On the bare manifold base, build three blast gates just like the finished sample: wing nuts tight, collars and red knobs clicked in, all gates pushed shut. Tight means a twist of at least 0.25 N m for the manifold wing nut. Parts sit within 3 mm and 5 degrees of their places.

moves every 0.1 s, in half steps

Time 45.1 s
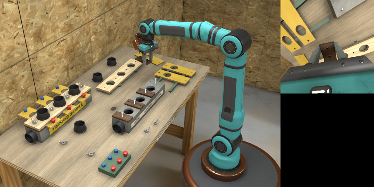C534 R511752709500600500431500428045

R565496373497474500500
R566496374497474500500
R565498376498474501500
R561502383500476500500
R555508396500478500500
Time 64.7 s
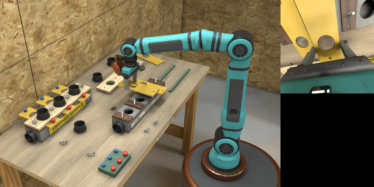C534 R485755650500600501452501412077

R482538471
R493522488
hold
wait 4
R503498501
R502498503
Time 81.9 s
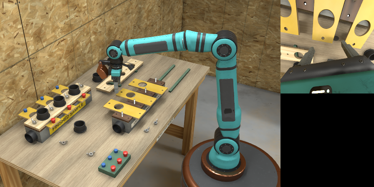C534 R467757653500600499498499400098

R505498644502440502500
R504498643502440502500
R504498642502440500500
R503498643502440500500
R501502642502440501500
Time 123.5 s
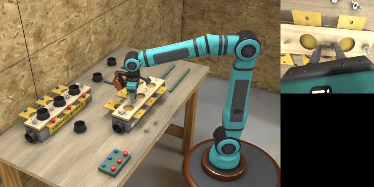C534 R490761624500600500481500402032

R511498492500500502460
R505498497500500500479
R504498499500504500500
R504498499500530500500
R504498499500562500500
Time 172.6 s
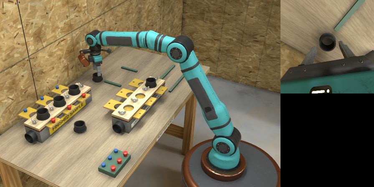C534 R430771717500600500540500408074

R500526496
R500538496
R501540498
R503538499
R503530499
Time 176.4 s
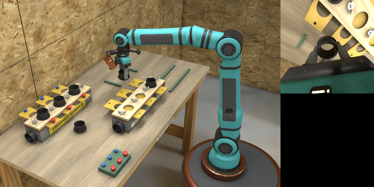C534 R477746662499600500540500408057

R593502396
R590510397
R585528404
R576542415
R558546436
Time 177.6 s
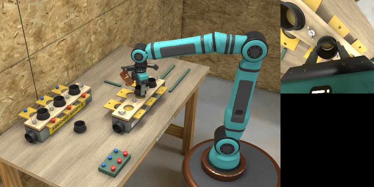C534 R499755638500600499540500408057

R503512499
R503520499
R502522501
R502522501
R502522501
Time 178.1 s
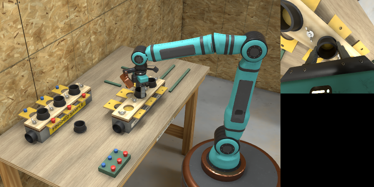C534 R499759637500600499540500408057

R503524499
R503522499
R503524499
hold
R504514500
R504504500
R504496500
R504492500
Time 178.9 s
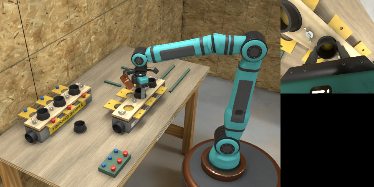C534 R498761637499600500540500408057

R504490500
hold
hold
R504490500501500498510
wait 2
R500500500498500499500
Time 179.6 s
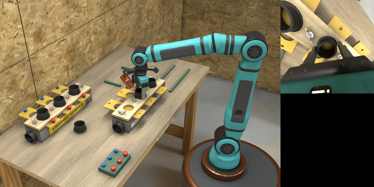C534 R499760637500600500540500408067

R500498500
R502488501
R503474499
R497454497500498500500
R487440490
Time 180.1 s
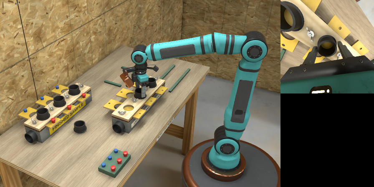C534 R499757637500600499540500408067

R461442479500494500500
R439456464500490500500
R411474449500486500500
R395488437500484500507
R383494430500482500500
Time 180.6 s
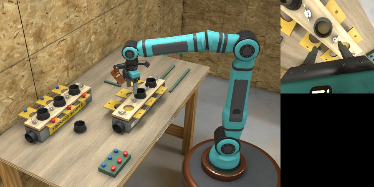C534 R485748630500600500547500412074

R379498429500482500500
R379498430499480502500
R379500430499480502500
R379502430499480502500
R379508429499482502500
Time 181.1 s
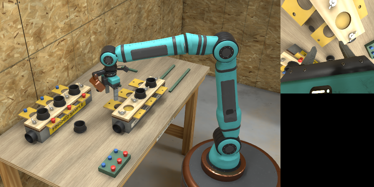C534 R459748615500600500559500419074

R382524432499482502500
R389542435499482502500
R394560440500484500500
R401574444500484500500
R406580446499486501500
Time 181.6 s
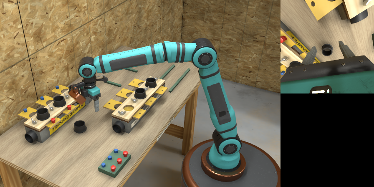C534 R435758601501600500569500427074

R415580450499486501500
R433564460499490501500
R454546473500492503500
R475522485500496503500
R490508495
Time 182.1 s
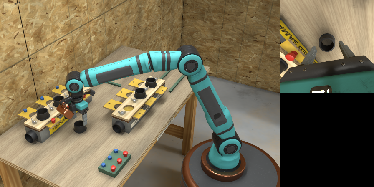C534 R421771593500600500574500433074

hold
hold
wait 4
R503494503
hold
hold
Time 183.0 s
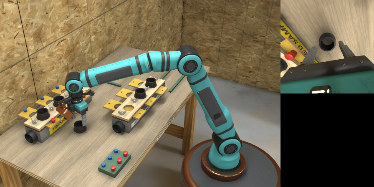C534 R420771593500600500574500433074

hold
hold
R503512500
R503526500
R501538499
R501540499
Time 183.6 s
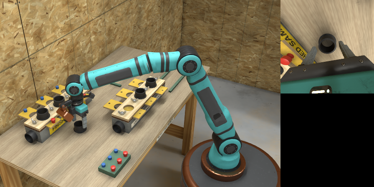C534 R420776593500600500574500433074

R503536500
R503532500
R501520501
R501510501
hold
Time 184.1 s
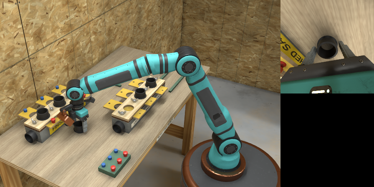C534 R420781593500600500574500433074

hold
R503498500500500500460
R503498500500500500460
R503498500500500500460
R501498501500500500460
R501498501500500500490
R501498501500500500490
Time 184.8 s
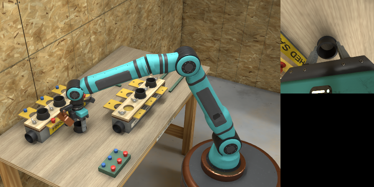C534 R420782593500600500574500433056

R503498500500500500490
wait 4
R504488502
R506474503
R518448505
R534426510
R557406515
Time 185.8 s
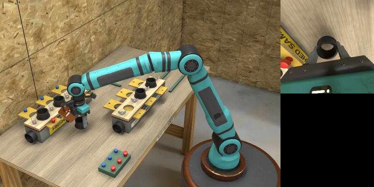C534 R423774594500600500574500433056

R577396522
R592396524
R601400527
R606408528
R610416529
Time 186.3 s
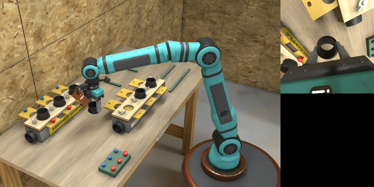C534 R443753599500600500574500433056

R617432531
R625448533
R630474536
R631498537
R623528534
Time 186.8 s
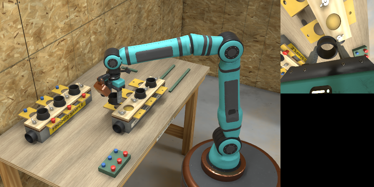C534 R469747606500600500574500433056

R610546529
R585548522
R559538517
R532522509
hold
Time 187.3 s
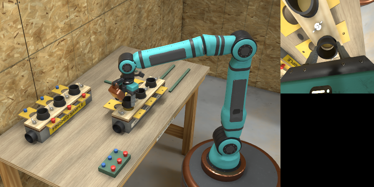C534 R483755610500600500574500433056

R507500502
hold
hold
R501506501
R501514501
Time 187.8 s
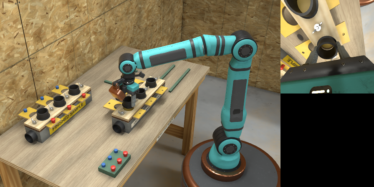C534 R483756610500600500574500433056

R501520501
R503520500
R503522500
R503524500
R501524501
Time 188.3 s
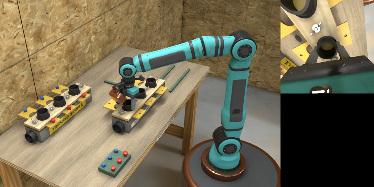C534 R483760610500600500574500433056

R504522502
R501526501500500500500
R504524502
R504514502
R504504502
R504498502
R504492502
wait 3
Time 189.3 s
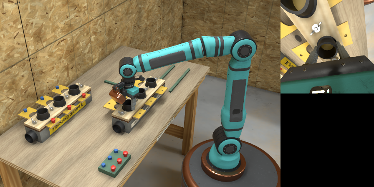C534 R483761610500600500574500433056

R504492502500500500511
hold
hold
hold
R501492501
R503482500
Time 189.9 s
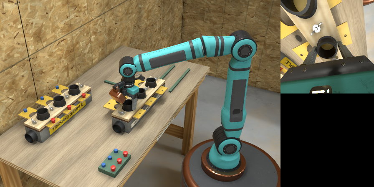C534 R483760610500600500574500433067

R503466500
R501446499
R499438490
R496440474
R488456448
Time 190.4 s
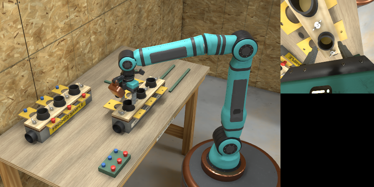C534 R483749608499600500574501433067

R482474421
R475488396500500500467
R472494380
R468498373
R468498370
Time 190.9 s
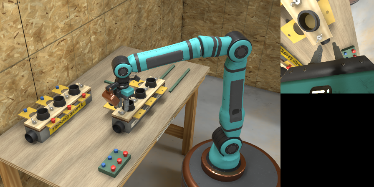C534 R477747585500600501574501433034

R469502368
R471508370
R470524373
R470542378
R471558385
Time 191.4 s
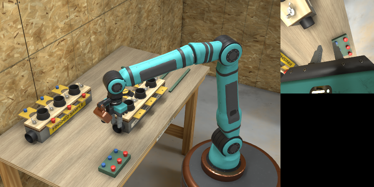C534 R470752558500600501574501433034

R474572391
R475578398
R477580404
R480570418
R487552439
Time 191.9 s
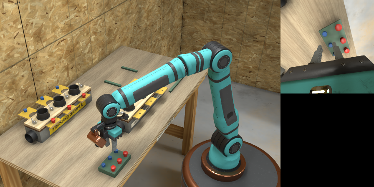C534 R465768538500600501574501433034

R492530461
hold
R502504493
hold
R501498501
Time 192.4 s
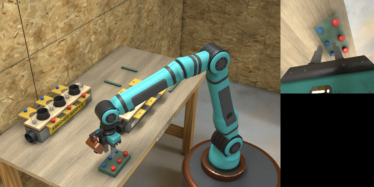C534 R464771534500600500574501433034

hold
R501496501
hold
R503504500
R500516500
R500528500
